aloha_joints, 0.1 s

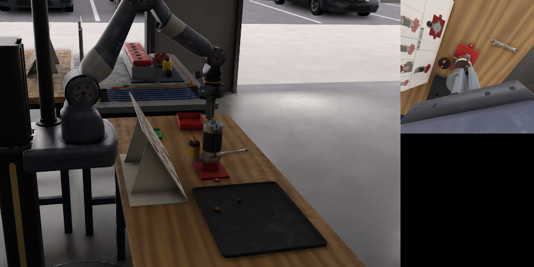R joints -5 39 85 0 57 53, 526 46 210, -1 0 -100, 73 68 -1, 9. Torso joints 587. Base. Camera 40 -1538 783, 26 90 -36, 97 -26 4
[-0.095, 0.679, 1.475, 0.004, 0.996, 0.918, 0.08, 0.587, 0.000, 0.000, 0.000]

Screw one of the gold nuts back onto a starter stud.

[-0.093, 0.682, 1.471, 0.007, 0.996, 1.375, 0.00, 0.587, 0.000, 0.000, 0.000]
